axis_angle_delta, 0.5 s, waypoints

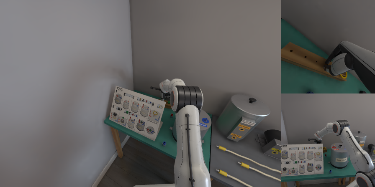R 839 -94 64, 1 0 -100, 91 -41 0, 0, tips 21 54 176, 23 79 178, 9 62 99, -14 57 88, -30 56 79. Base. Camera 29 153 787, 79 -3 -61, -4 -100 0

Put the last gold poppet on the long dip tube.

position: -3.9 -1.9 14.5; rotation: -0.93 0.35 -0.05 0.7; gripper: 0.0; thumb: 0.0 0.6 -0.1; index: 0.1 -0.5 -0.1; middle: 0.0 0.0 -0.4; ring: -0.1 0.2 -0.4; little: 0.0 0.1 -0.2
base: 0.0 0.0 0.0
